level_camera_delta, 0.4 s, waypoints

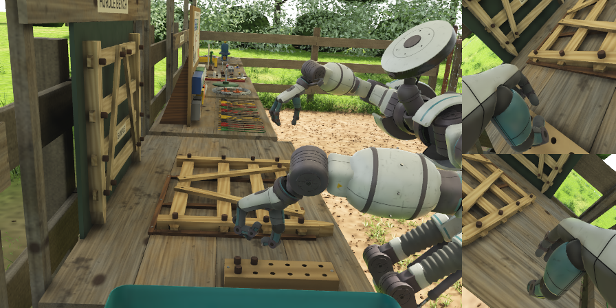R 268 429 1970, 1 100 0, -98 1 -19, 52, tips 21 22 153, 30 94 155, 5 94 155. L 86 514 974, -2 100 2, 85 3 -53, 12, tips 24 -35 133, 26 -81 135, 9 -54 92. Base. Camera 588, 1 29 96, 100 -5 0

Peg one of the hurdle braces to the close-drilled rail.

R499500500500500500499t500500500i500500500m500500500 L495501474499501500501t500501500i500500500m500500500 B500499500
